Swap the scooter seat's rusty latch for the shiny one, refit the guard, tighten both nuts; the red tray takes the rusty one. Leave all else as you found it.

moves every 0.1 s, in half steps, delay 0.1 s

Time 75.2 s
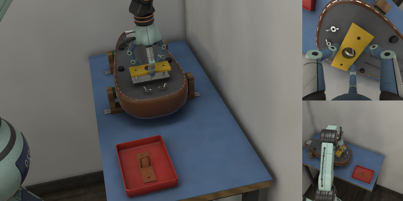C535 R484653515500600500481500598065t500456647i533520646m467520646e425538477

R498514501i500494499
R500514500i501495500m499495500
R502516499t500508499
R500518500
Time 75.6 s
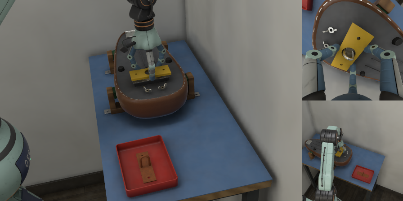C535 R484657515500600500481500598064t500456647i533520646m467520646e427540478

R500514500
Ri501496500m499496500
hold
Rt500507499m499497500
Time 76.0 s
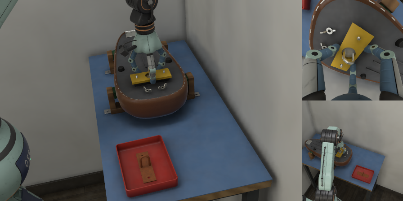C535 R484659515500600500481500598064t500456647i533520647m467520646e427540478

Rt500505500i501497500
Rt500502500i500499500m500499500
Rt500499500i501501500m499500500
Rt500497500i503502500m497501500
Rt500495500i505502500m495502500
Rt500488500i514506500m485507500
Rt500493500i512505500
Ri508504500m492504500
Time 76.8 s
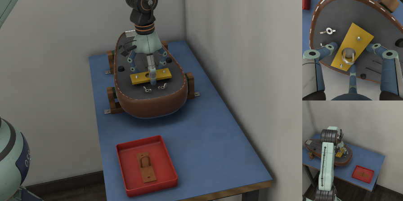C535 R484659515500600500481500598089t500445647i544526647m456526647e427540478

R500496500i503501500
R500482500t500501500
R500468500
R500468500
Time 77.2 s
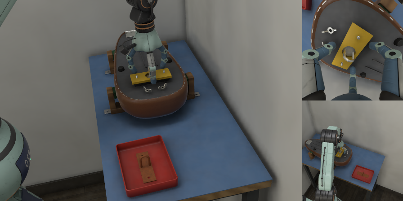C535 R484655514500600500481500598092t500446647i546527647m454527647e426539478

R500474500t500505500i495497500m505497500
R500468500t500511500i490494500m510494500
R506458493t500511500i490494500m510494500
R530464466499504498500t500512500i490494500m510494500
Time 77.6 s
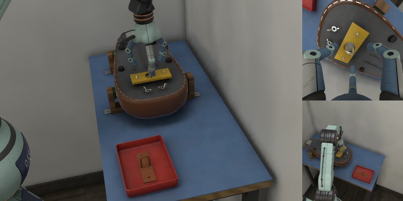C535 R484649514500600500481500598077t500454647i540523647m460523647e424537476

R554484440t500513500i489494500m510494500
R560508435500506500500t500513500i489494500m510494500
R552530445t500514500i489494500m511493500
R530538469498502501500t500514500i489494500m511494500
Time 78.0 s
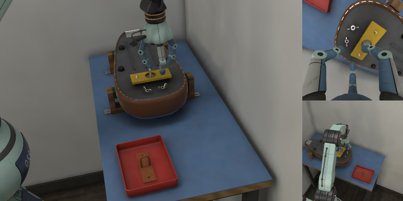C535 R495648503500600500485500599047t500470647i528516647m472517647e427537472

R509536491t500507499i489493499m511494499
R500522500t500506499i494497499m505497499
Ri495497500m504497500
Rt500503499i497499499m502498499
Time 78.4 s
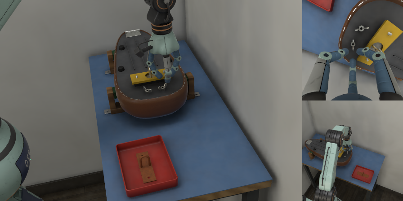C535 R497654500500600500485500599023t500481646i517510647m482510646e431541472

Rt500505498i493496497m507496497
Rt500501499i498499499m502499499
Rt500503499i496497498m504498499
Rt500505498i493496497m506496497
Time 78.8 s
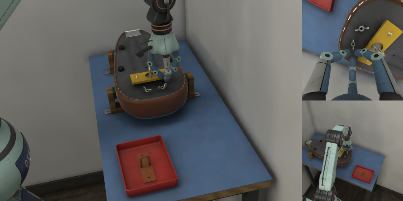C535 R497654500500600500485500599015t500484645i512507645m486508645e431541472

Rt500506497i492495496m507496496
Rt500497502i502501502m498501502
Rt500494503i508505504m494504504
hold
